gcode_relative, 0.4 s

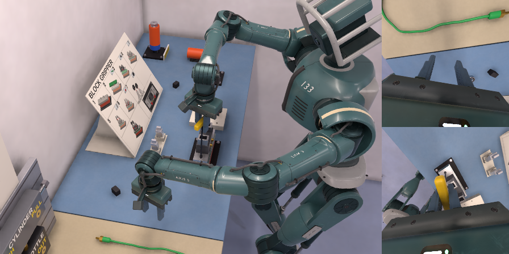R 430 63 220, 0 -1 -100, 85 -53 0, 15. L 581 299 90, -1 0 -100, 83 -56 -1, 46. Base. Camera 498 1096 1161, -2 -74 -67, -100 2 2

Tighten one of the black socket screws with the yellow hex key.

T1 G91 G1 X-0.9 Y0.0 Z0.1 A0.2 B0.1 C51.1 S0.4
